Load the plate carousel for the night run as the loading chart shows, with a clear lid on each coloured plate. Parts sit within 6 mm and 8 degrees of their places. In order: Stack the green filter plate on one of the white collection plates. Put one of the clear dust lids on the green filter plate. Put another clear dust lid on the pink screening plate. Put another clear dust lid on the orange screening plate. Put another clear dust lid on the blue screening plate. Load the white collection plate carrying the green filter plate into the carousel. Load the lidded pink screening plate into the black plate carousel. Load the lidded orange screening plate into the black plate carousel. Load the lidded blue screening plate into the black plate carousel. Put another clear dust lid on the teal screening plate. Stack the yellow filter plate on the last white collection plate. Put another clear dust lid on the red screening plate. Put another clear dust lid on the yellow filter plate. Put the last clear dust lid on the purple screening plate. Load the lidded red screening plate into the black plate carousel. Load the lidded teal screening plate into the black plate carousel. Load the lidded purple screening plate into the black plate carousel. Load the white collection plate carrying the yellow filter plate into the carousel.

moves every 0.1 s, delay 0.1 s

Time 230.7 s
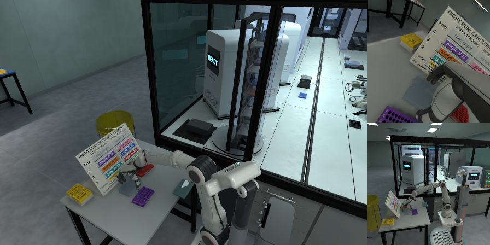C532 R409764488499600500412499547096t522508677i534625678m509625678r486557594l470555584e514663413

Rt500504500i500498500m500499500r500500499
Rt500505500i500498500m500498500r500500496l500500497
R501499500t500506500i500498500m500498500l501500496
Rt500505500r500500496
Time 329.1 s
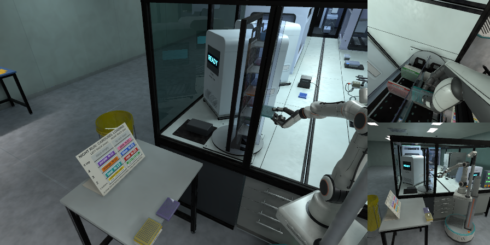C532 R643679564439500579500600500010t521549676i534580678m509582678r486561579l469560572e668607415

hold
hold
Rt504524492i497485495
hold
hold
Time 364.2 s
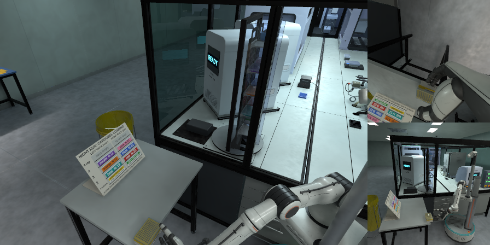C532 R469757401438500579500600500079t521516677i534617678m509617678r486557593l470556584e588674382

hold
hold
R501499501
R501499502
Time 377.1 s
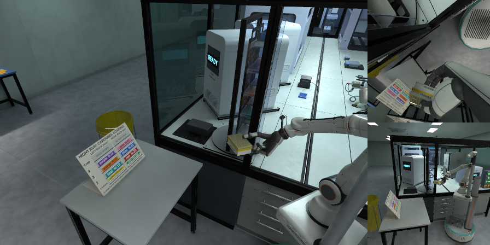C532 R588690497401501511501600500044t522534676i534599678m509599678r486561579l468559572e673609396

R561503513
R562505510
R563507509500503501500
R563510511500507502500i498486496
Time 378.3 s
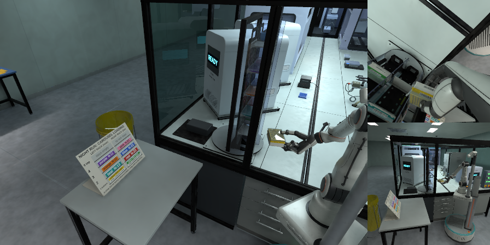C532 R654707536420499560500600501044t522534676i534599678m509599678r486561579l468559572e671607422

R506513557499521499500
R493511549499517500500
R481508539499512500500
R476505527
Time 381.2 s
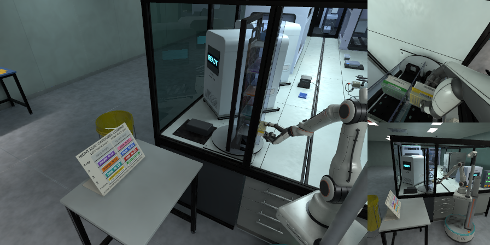C532 R635715569437502578502600499044t522534676i534599678m509599678r486561579l468559573e669610440

R478505513499500498500
R486506507i499487497
R494506502
R500505500
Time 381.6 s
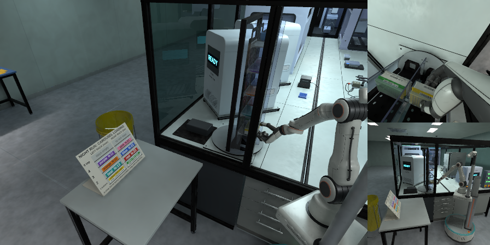C532 R628718573437504578504600498044t522534676i534599678m509599678r486561579l468559572e667612445

R502503499
R502501500
R502500501t502527493
hold
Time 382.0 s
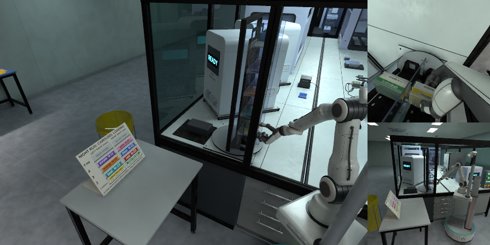C532 R629719574437504578504600498044t522534676i534599678m509599678r486561579l468559572e667612446

Ri498487497
R500499498t502516497i499492499m499492498
Rt500503500i500499500m500498500l499500500
Rt500499500i500501500m500501500l500500501
Rt500499500i500501500m500501500l501500500
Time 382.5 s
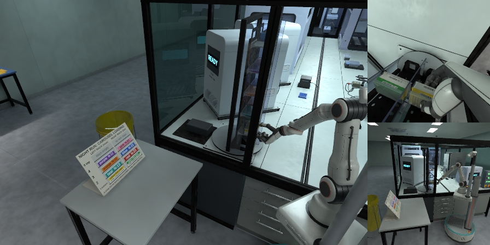C532 R629719573437504578504600498047t521532677i534600678m509600679r486561579l468559572e667612446

Rt500499500i500502500m500502500l501500500
Rt500498500i500502500m500502500
Rt500493499i500508499m500508499r500498503l501498503
Rt500490500i500509500m500510500r500496505
Rt500493500m500507500r500497509l501497508
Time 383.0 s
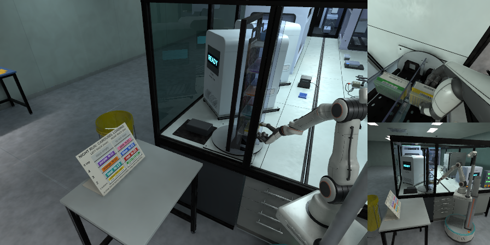C532 R629719573437504578504600498062t521525676i534608678m509608678r486559582l469558575e667612446

Rr500500506l501499505
Rr500499504l501499504
Rr500500503l501500502
Rl500500502
R500498499r500500503l500500503
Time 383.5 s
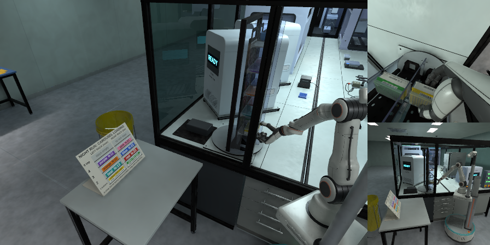C532 R629719573437504578504600498068t521522677i534611678m509611678r486558590l469556581e667612446

Rr500500503
Rl501500502
R503499498r500499502
R510498494
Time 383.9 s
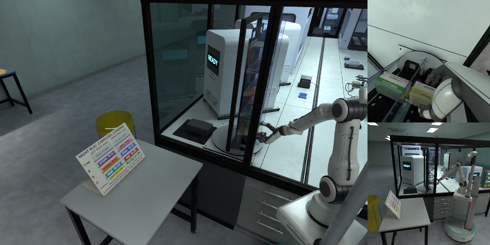C532 R630719573437504578504600498068t521522677i534611678m509611678r486557594l470556584e667612446

R517496490500499500500
R520493489501497501500
R517490492501495502500
R509487499501493503500
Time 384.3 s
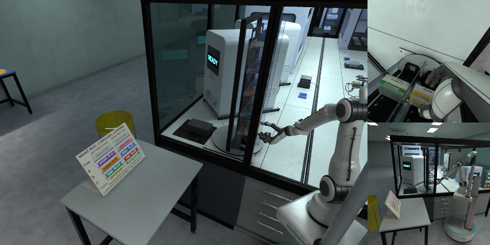C532 R636716569434503575503600498068t521522677i534611678m509611678r486557594l470556584e670611442

R502487504501492502500
R497491505501494501500
R494495505501497501500
R492497504
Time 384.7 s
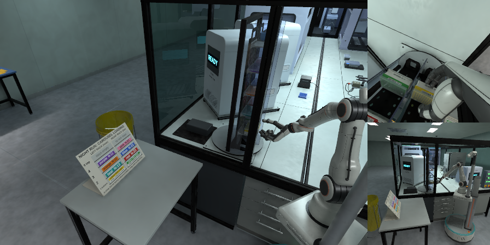C532 R635712571428501569500600500068t521522677i534611678m509611678r486557594l470556584e671612444

R492498504
R493499503
R496500501
hold
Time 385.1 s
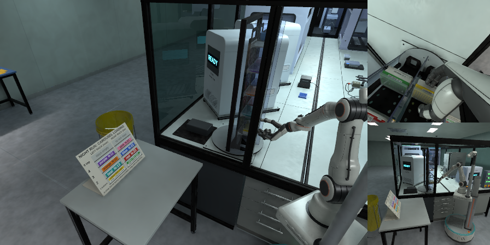C532 R632712572428500569500600500068t521522677i534611678m509611678r486557594l470556584e670612445

R500499499
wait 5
Rm499501499
hold
R499500498
hold
Rm501499501
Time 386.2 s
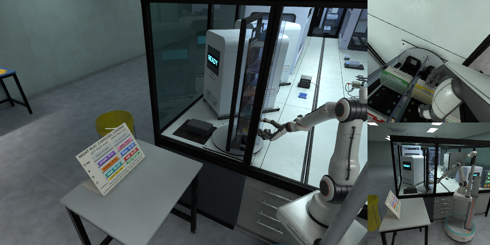C532 R632712572428500569500600500068t521522677i534611678m508612677r486557594l470556584e670612445

hold
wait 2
R502499499
R503499498
R503499499
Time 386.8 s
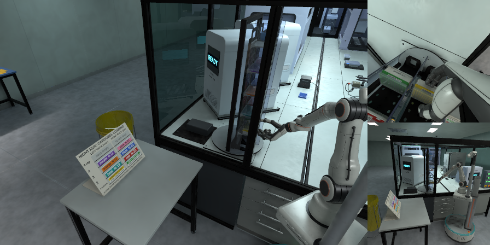C532 R633712572428500569500600500068t521522677i534611678m509611678r486557594l470556584e670612445

R502499501
hold
R500500500
R496499502
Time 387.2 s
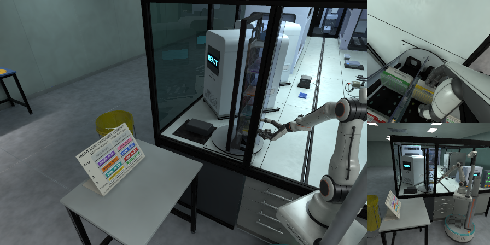C532 R633712572428500569500600500068t521522677i534611678m509611678r486557594l470556584e670612446

R492499504
R490499505
R490499505
R491499504m500501500
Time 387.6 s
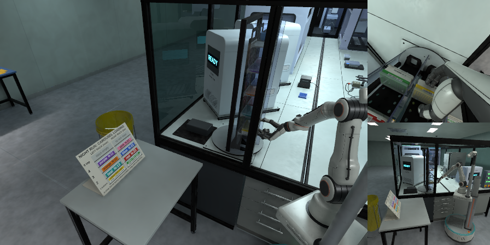C532 R630712575428500569500600500068t521522677i534611678m509611678r486557594l470556584e669613447

R493499503
hold
R500499500
hold
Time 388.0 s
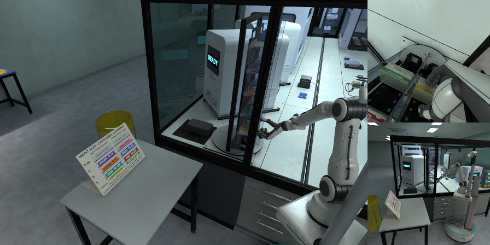C532 R627712576428500569500600500068t521522677i534611678m509611678r486557594l470556584e669613448

hold
hold
R510500493t500495500i499506500m500505500
R521499487t500494500m500506500
R530498482
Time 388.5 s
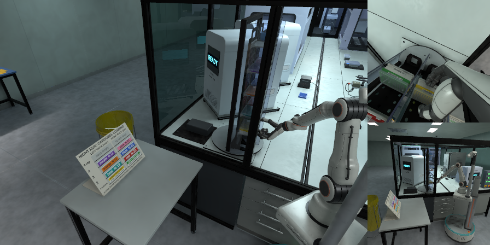C532 R632712573428500569500600500076t521518677i533615678m509616678r486557594l470556584e670612446

R535498479t500498500i500501500m500501500
R538498477t500494500i500506500m500505500
R538495477t500489500i500511500m500511500
R537494477t500486500i500514500m500514500
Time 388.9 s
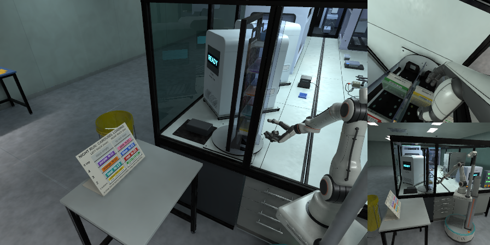C532 R648711564428501569500600500090t521511677i533622678m509622678r486557594l470556584e674610440

R537492478i500510500
R535492479
R532493481
R527495484
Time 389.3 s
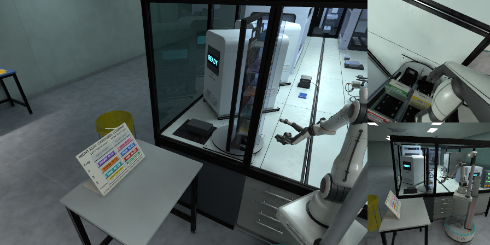C532 R663708555428501569501600499109t521501677i533632678m509632678r486557594l470556584e676609433

R521496488
R513497492
R508497495
R504498497
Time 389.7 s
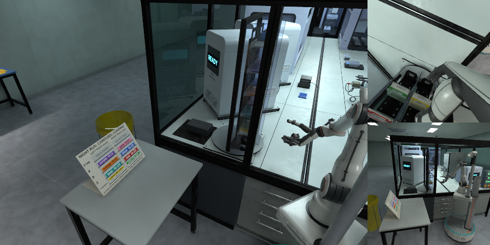C532 R670707551428501569501600500109t521501677i533632678m509632678r486557594l470556584e677608432

hold
hold
hold
hold
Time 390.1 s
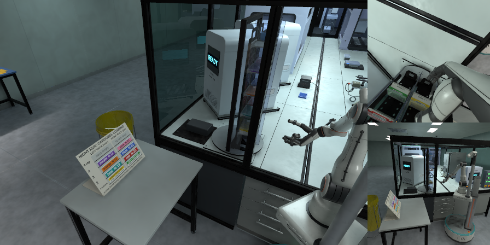C532 R671707551428501569501600500109t521501677i533632678m509632678r486557594l470556584e677608432

hold
hold
hold
hold
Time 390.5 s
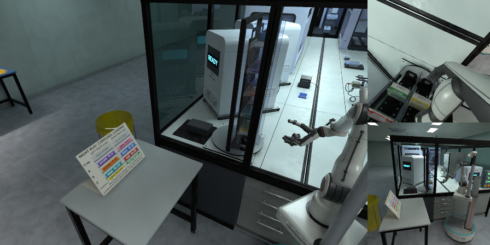C532 R671707551428501569501600500109t521501677i533632678m509632678r486557594l470556584e677608432

done
